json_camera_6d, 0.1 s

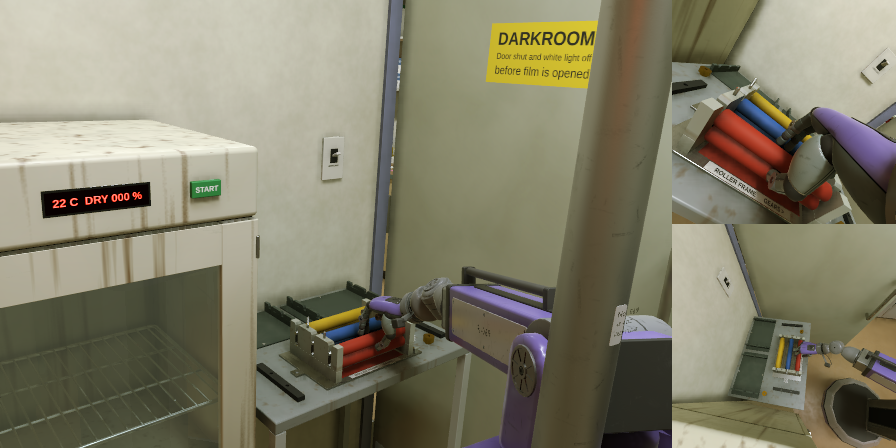R 79 252 1303, -27 82 50, -58 -55 60, 37, tips 15 20 122, 24 72 123, 6 73 123, -8 30 70, -18 32 61. Base. Camera 652, 5 -96 -26
{"arm": {"position": [0.079, 0.252, 1.303], "rotation": [-0.769, 0.122, -0.627, -0.577, -0.554, 0.600], "gripper": 0.037, "thumb": [0.015, 0.020, 0.122], "index": [0.024, 0.072, 0.123], "middle": [0.006, 0.073, 0.123], "ring": [-0.008, 0.030, 0.070], "little": [-0.018, 0.032, 0.061]}, "base": [0.000, 0.000, 0.000]}

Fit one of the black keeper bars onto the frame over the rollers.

{"arm": {"position": [0.083, 0.241, 1.296], "rotation": [-0.767, 0.127, -0.629, -0.581, -0.554, 0.597], "gripper": 0.037, "thumb": [0.015, 0.022, 0.122], "index": [0.024, 0.072, 0.123], "middle": [0.006, 0.074, 0.123], "ring": [-0.008, 0.031, 0.077], "little": [-0.018, 0.032, 0.067]}, "base": [0.000, 0.000, 0.000]}
